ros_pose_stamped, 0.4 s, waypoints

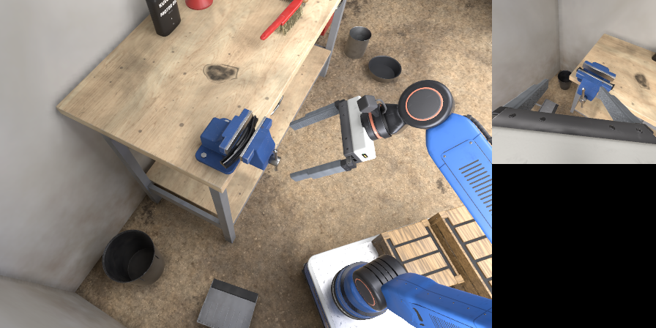R 516 -377 195, 74 -27 -61, -34 -94 0, 128. Camera 722 -46 825, -12 -46 -88, -96 29 -3
pose: {position: {x: 0.5161, y: -0.3769, z: 0.1946}, orientation: {x: 0.884, y: -0.157, z: 0.433, w: 0.075}}
gripper: {position: 0.1275}

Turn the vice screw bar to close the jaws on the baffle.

finished: true
